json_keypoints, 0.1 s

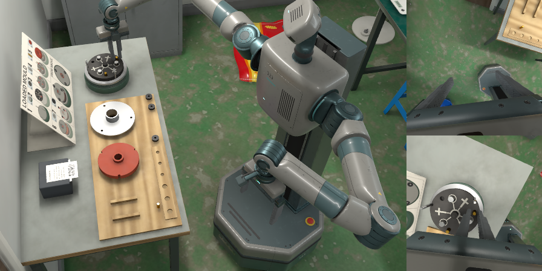R 397 -732 104, 0 1 -100, -98 20 0, 20. L 470 282 294, 0 0 -100, 0 -100 0, 128. Base. Camera 1098 757 1608, -39 -47 -79, -80 60 3
{"right": {"points": [397.0, -733.2, 223.7, 416.9, -736.5, 103.7, 377.2, -728.3, 103.7]}, "left": {"points": [470.0, 281.3, 413.7, 469.8, 207.6, 293.5, 469.9, 355.6, 293.9]}, "base": [0.0, 0.0, 0.000]}

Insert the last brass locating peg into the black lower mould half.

{"right": {"points": [400.1, -722.7, 265.3, 420.1, -727.2, 145.4, 380.6, -718.4, 145.3]}, "left": {"points": [469.9, 281.3, 413.6, 469.8, 207.6, 293.5, 469.8, 355.6, 293.8]}, "base": [-0.1, -0.1, 0.000]}
